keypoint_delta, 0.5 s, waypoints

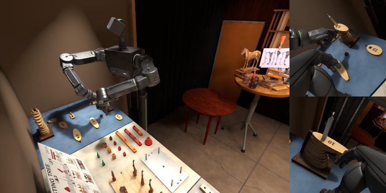R -401 641 1015, -15 96 21, 79 -1 62, 57, tips 12 4 105, 20 74 106, 6 74 105, -9 34 55, -18 32 50. L -276 587 806, 1 100 0, 51 0 -86, 55, tips 13 -5 104, 20 -73 105, 5 -73 105, -8 -34 55, -18 -33 50. Base. Camera 789, -1 51 86, 100 2 0

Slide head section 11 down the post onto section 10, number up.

R463615439497501492505503496t500500500i500500500m500500500r500500499l500500500 L501500500502500496497500503t500500500i500501500m500501500r500500500l500500500 B500500500
